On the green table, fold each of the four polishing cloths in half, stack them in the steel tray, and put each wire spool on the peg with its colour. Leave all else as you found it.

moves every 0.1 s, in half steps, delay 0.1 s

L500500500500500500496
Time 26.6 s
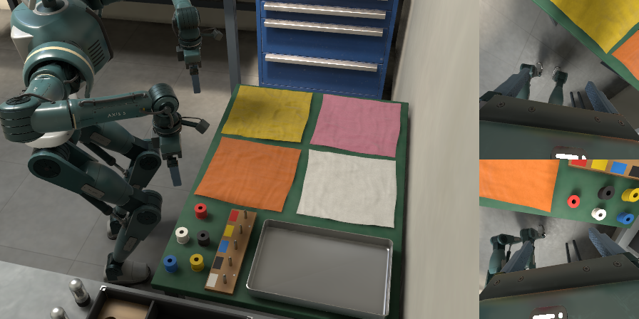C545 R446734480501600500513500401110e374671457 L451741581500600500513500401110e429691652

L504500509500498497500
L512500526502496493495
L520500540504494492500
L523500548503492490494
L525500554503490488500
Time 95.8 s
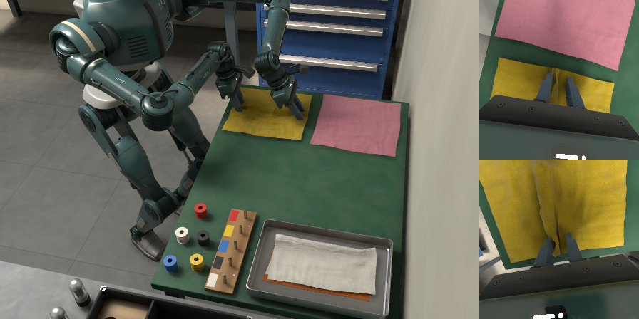C545 R485768577525597494476500403026e432719517 L533768566549587488476500403026e519702644

hold
hold
hold
R500506500501500502496 L500506500501500502496
hold
hold
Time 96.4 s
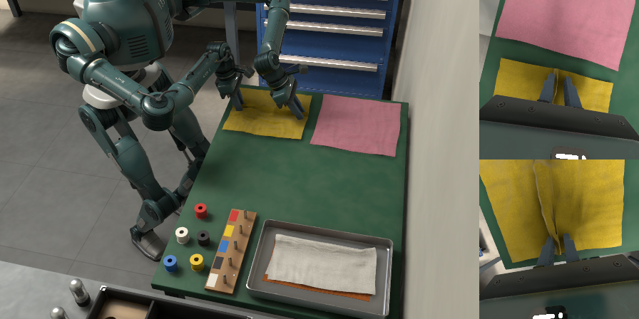C545 R485768577526596494476500403019e432719517 L533768566549586488476500403019e519702644

hold
R500506500501500502496 L500506500500500500496
hold
hold
hold
R500506500500500500495 L500506500501502502496
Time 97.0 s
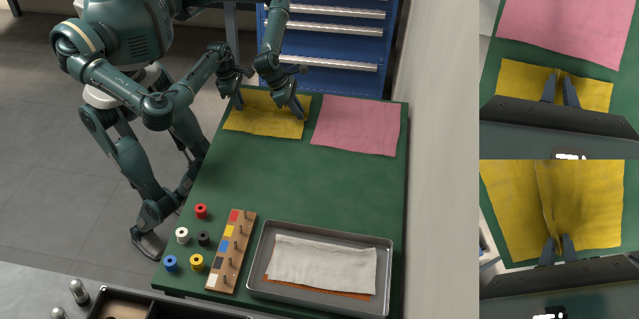C545 R485768577525597494476500403016e432719517 L533768566549586488477500403015e519702644

hold
L500506497498500501500
hold
R500506500501500502494 L500506497498500501494
R500506500501500502494 L500506497500500500494
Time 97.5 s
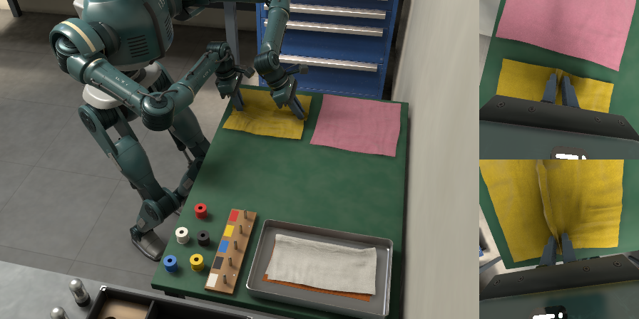C545 R485768577526596494476500403013e432719517 L534768566549586488476500403012e519702644

hold
hold
hold
R499508498498500501490
hold
hold
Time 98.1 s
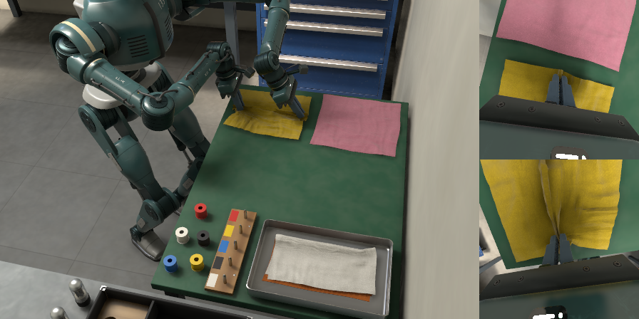C545 R485768577526596494476500403003e432719517 L534768566549586489477500403003e519702644

hold
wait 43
R499498498 L499496498
R499486498 L499484498
R500474500e504484499 L502474499498500501495
R500468500e504476495 L502468499
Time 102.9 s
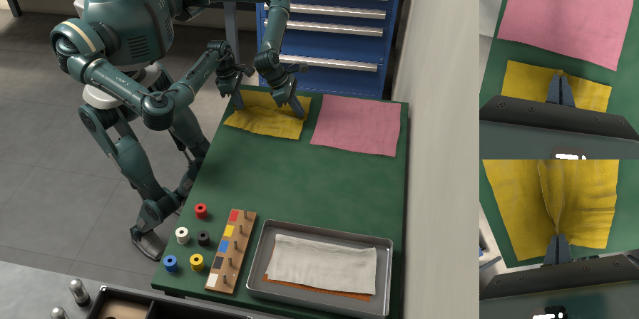C545 R485766577525597494476500403003e432718517 L533766566549586488476500403003e519702644

R502466499 L502464499
R500464497 L502462499
R502462499 L502462499
R502460499 L503460498
R502458496 L502458496
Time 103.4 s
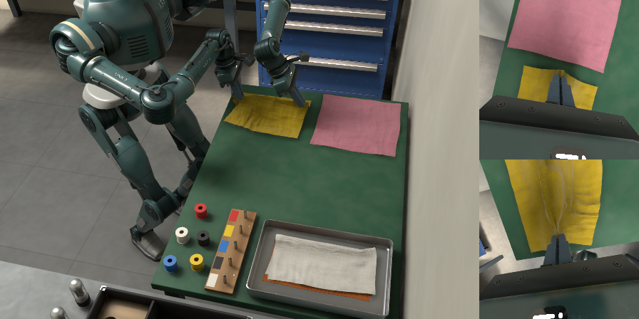C545 R486756577525597494476500403003e433712517 L534756565548587488476499403002e519697646

R502458496 L503456498
R504456495498502501500 L504456495
R506456495496502501500 L505456494497500500500
R507458492496500501500 L505456494496502501500
R507458492496500501500 L507458492494502502500
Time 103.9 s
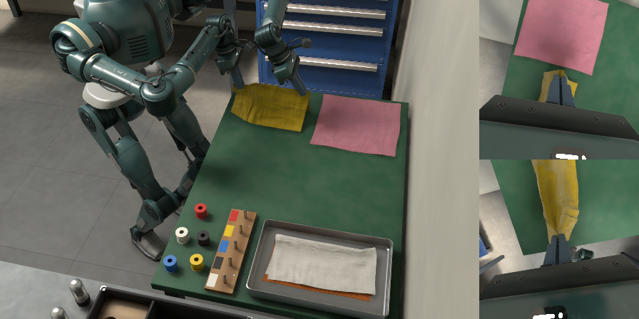C545 R487744576525597492476498403003e435706518 L535744564549586487476498403002e519692646

R507460490496500501500 L510460490
R509462488496500501500e504456502 L509460488496500501500
R510464487496500501500e499444498 L509462488496500501500
R510466487496502501500e501454504 L509466488496500501500
R510468487496502501500e501470504 L510468487e497480492
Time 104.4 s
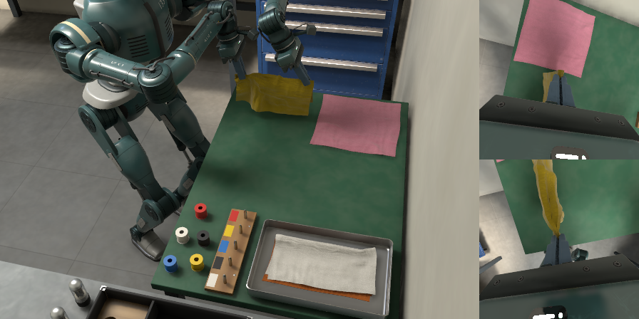C545 R489733573524596488476494403003e436696518 L537733561547586483476494403002e518688646

R509470488e500468503 L509470488497500500500e498480497
R507474490498500501500e497462502 L507472490497500500500
R507480492497500502500e497470502 L507482492498500501500
R505488496 L506488495498500501500
L502496499
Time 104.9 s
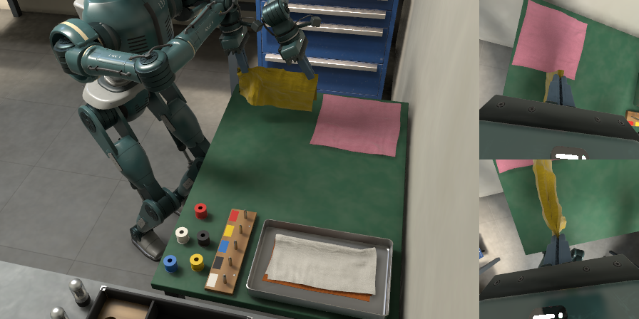C545 R491726570523596486475491404003e435687519 L539726559547586481476492403002e518685644

hold
hold
hold
hold
hold
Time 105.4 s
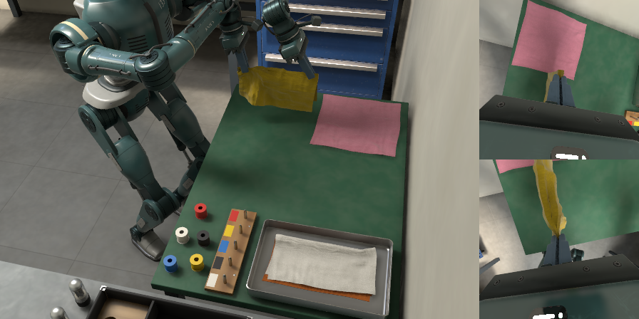C545 R491726570523596485475491404003e435686519 L539726558547586480476491403002e518685644

hold
hold
hold
hold
hold
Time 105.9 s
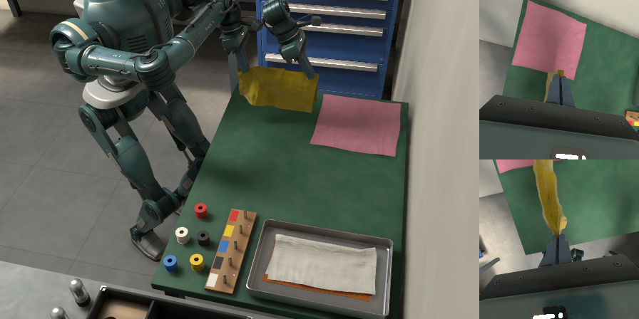C545 R491726570523596485475491404003e435686519 L539726559547586480476491403002e518685644

hold
hold
hold
hold
B501499500
B502497500
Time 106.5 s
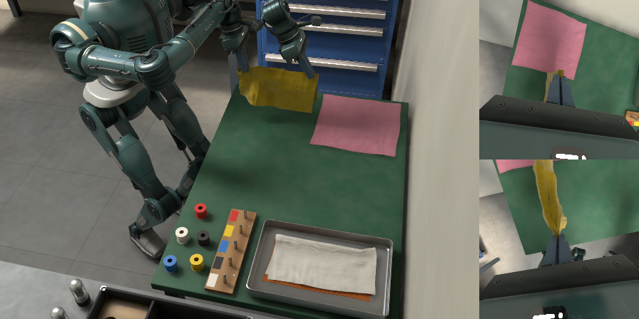C545 R491726570523596485475491404003e435686519 L539726559547586480476491403002e518685644

B505494500
B509490499
B512485499
B515481499
R499500498 B518478499
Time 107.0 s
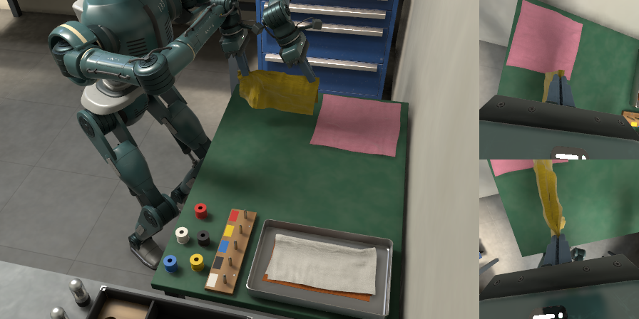C545 R491726564522596485475491404003e435686513 L540726553546586480475491403002e518685638

B521475499
B524472499
B526469499
B527467499
B528466499
